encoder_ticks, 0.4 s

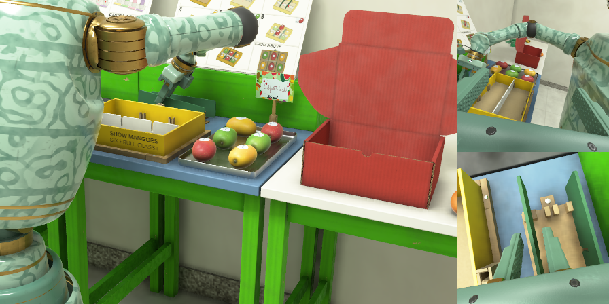R joints 109 38 -111 84 -77 54 -63, 613 -132 844, 14 51 -85, 99 -16 7, 27. L joints 31 42 22 134 -76 93 -54, 346 195 1117, 2 -100 -7, -100 -2 0, 110. Torso joints 216. Base. Camera -1081 -784 1334, 91 24 -34, 27 -96 4
3285,2480,785,3008,1172,2661,1332,27,2404,2524,2300,3572,1181,3111,1439,110,216,0,0,2048

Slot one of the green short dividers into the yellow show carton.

3284,2480,785,3008,1172,2662,1332,0,2404,2523,2300,3572,1181,3111,1439,110,216,0,0,2048
